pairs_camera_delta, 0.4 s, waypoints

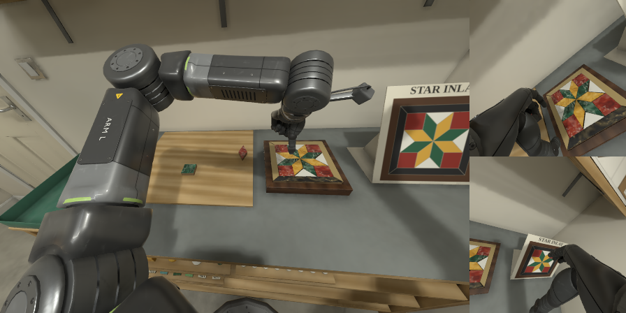R 412 -162 229, 8 75 66, 58 -57 58, 96, tips 15 -12 123, 21 106 124, 4 106 125, -13 107 122, -28 104 102. L 159 -42 458, 8 75 66, -10 67 -74, 43, tips 15 -7 119, 15 -87 120, 7 -43 74, -10 -40 66, -21 -39 59. Base. Head 36 35. Camera 1292, -8 -75 -66

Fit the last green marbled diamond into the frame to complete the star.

done
